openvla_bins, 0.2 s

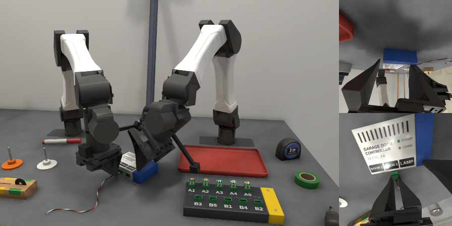R -156 164 726, 0 94 33, 80 20 -56, 14. L -61 145 744, -61 58 53, -56 16 -82, 75. Camera 1261, 0 -94 -33

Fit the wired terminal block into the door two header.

128 128 128 128 128 128 31 128 128 128 127 128 128 255
